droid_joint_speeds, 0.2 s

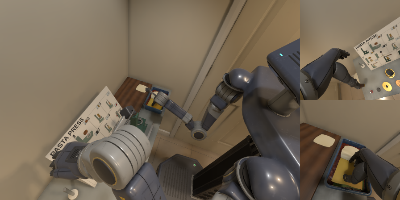R joints -49 19 53 102 -57 -96 89, 439 -316 823, 28 -10 -96, -21 -98 4, 30, tips 15 13 124, 15 74 126, 7 44 74, -10 40 66, -21 39 59. L joints 50 95 -45 84 69 -103 25, 537 293 1186, 0 0 -100, -100 0 0, 96, tips 15 12 123, 21 -106 124, 4 -106 125, -13 -107 122, -28 -104 102. Torso joints 548. Base. Camera 387 378 1603, 8 -66 -74, -96 -26 12

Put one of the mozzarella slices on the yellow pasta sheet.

[-0.02, -0.05, -0.03, -0.02, -0.10, 0.02, 0.05, 0.73, 0.000, 0.014, 0.000, 0.000, 0.000, 0.000, 0.000, 0.000, 0.000, 0.000, 0.000, 0.000, 0.000, 0.000, 0.000, 0.00, 0.00, 0.00, 0.00, 0.00, 0.00, 0.00, 0.00, 0.000, 0.000, 0.000, 0.000, 0.000, 0.000, 0.000, 0.000, 0.000, 0.000, 0.000, 0.000, 0.000, 0.000, 0.000, 0.000, 0.000, 0.000, 0.00]
